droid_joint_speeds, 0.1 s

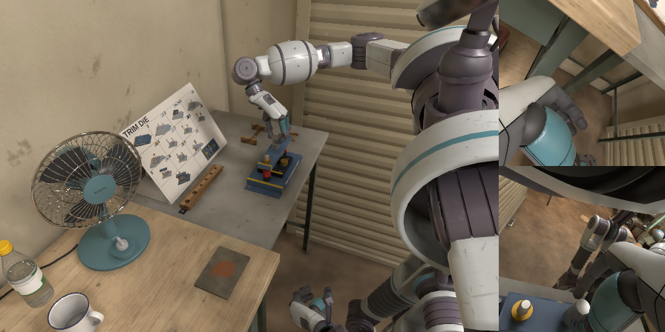R joints 67 69 -63 106 113 -106 -114, 457 -390 1029, -4 2 -100, -89 46 4, 23, tips 21 36 153, 34 80 154, 9 79 155. L joints -16 49 -38 127 35 -24 78, 221 25 778, -20 -90 -39, -87 -2 49, 40, tips 21 -27 153, 30 -88 155, 6 -88 154. Torso joints 551. Base. Camera 211 596 1695, 26 -74 -62, -95 -31 -4

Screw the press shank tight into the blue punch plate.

[-0.11, 0.19, 0.08, 0.02, 0.19, 0.45, 0.50, 0.84, 0.000, 0.000, 0.000, 0.000, 0.000, 0.000, 0.000, 0.000, 0.000, -0.01, 0.00, 0.00, 0.00, -0.01, 0.00, 0.00, 0.66, 0.000, 0.000, 0.000, 0.000, 0.000, 0.000, 0.000, 0.000, 0.000, 0.000, 0.000, 0.000, 0.00]
